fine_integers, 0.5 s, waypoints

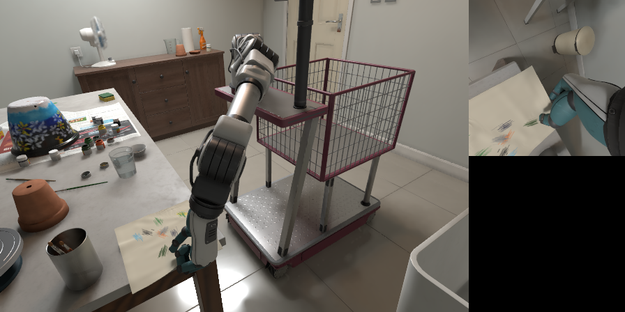R 844 502 756, 59 -53 -61, -1 75 -66, 8, tips 15 31 124, 15 63 125, 6 44 74, -10 40 66. Camera 904 897 1200, -41 -77 -50, -86 50 -6
84394,50237,75554,-3045,23771,-9001,751,1519,3070,12384,1536,6268,12498,618,4373,7401,-1005,4012,6565

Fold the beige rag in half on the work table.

84399,50234,75557,-3042,23768,-8994,0,1528,3641,12429,1640,5557,12522,610,4401,7457,-1005,4012,6555
